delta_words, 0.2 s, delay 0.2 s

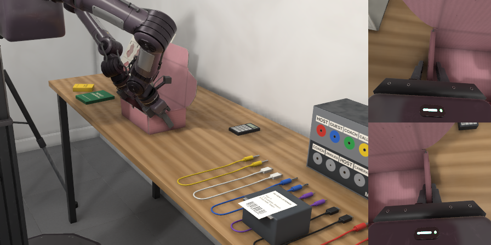R -48 619 1552, 48 83 29, 52 0 -85, 10. L -163 619 1745, 48 83 30, 53 0 -85, 33. Base. Camera 1446, 0 37 93, 100 -1 0

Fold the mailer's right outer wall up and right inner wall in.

R right 1 down 4 away 3 tipaway 1 tipright 1 open 22 L right 1 down 9 away 1 tipaway 1 tipright 1 open 2 B500500500
